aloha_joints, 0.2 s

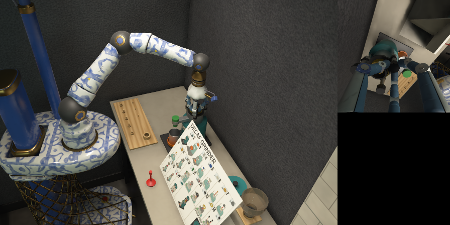R joints -44 48 -62 80 42 77 148, 582 73 1052, 0 -1 -100, -97 -22 0, 20, tips 0 -17 146, 16 9 146, -14 11 146. Torso joints 578. Base. Camera 376 -935 1957, 6 74 -67, 100 -6 2
[-0.769, 0.839, -1.082, 1.395, 0.726, 1.336, 2.585, 0.14, 0.000, -0.017, 0.146, 0.016, 0.009, 0.146, -0.014, 0.011, 0.146, 0.578, 0.000, 0.000, 0.000]

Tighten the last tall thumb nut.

[-0.770, 0.839, -1.083, 1.394, 0.727, 1.337, 2.590, 0.04, 0.000, -0.010, 0.142, 0.006, 0.004, 0.141, -0.006, 0.003, 0.140, 0.578, 0.000, 0.000, 0.000]
